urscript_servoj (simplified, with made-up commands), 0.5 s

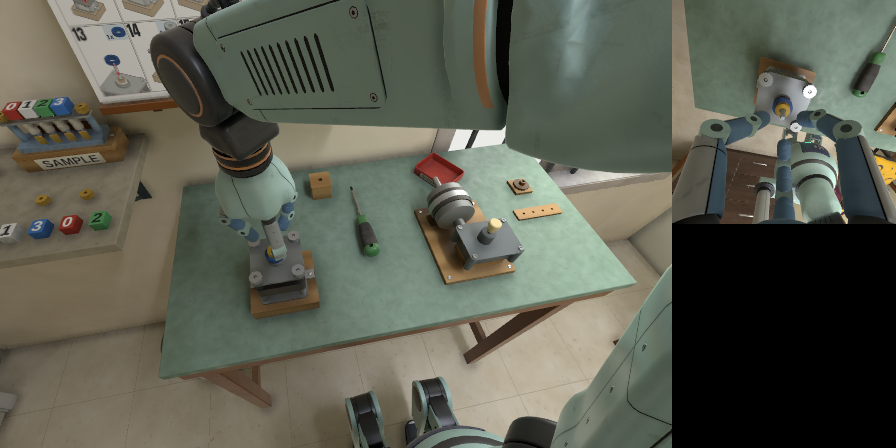R joints -38 1 103 -8 68 146, 326 241 185, -1 -1 -100, -26 -96 1, 36, tips 0 -27 147, 22 13 147, -22 13 147. Torso joints 150. Base. Camera 55 196 571, 57 -12 -81, -20 -98 0
servoj([-0.6696, 0.0209, 1.7924, -0.1354, 1.1831, 2.5509])
rq_move(190)
set_thumb([0.000, -0.027, 0.147])
set_index([0.022, 0.013, 0.147])
set_middle([-0.022, 0.013, 0.147])
set_torso([0.150])
set_base([0.000, 0.000, 0.0000])

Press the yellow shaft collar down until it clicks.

servoj([-0.6262, -0.2279, 1.9193, -0.1232, 1.2999, 2.4896])
rq_move(165)
set_thumb([0.000, -0.033, 0.146])
set_index([0.029, 0.016, 0.147])
set_middle([-0.029, 0.017, 0.147])
